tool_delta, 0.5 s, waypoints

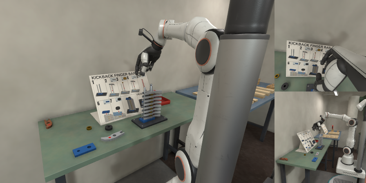R 6 176 858, -32 94 -14, -24 7 97, 22, tips 23 36 155, 24 97 157, 9 62 105, -14 56 93, -31 56 83. Base. Camera 451, 1 30 95, 100 -2 0

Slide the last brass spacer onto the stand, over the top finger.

R580509577475503564501t500500500i500500500m500500500r500500500l501499502 B500500500
